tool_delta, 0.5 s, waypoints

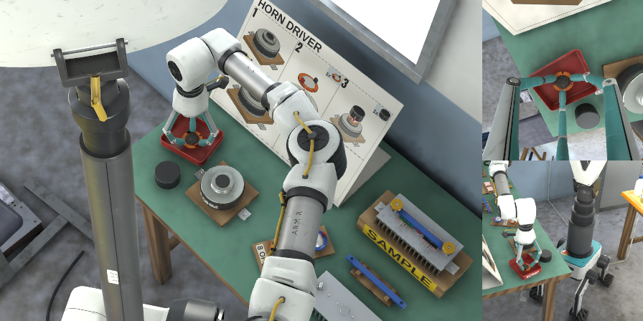R -59 1610 988, 0 100 0, -2 0 -100, 35, tips 0 -22 198, 21 13 199, -22 12 199. Camera 1630, 3 87 50, 100 -3 0

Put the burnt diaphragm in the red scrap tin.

R500500504500500500498t500495501i502500500m499501500
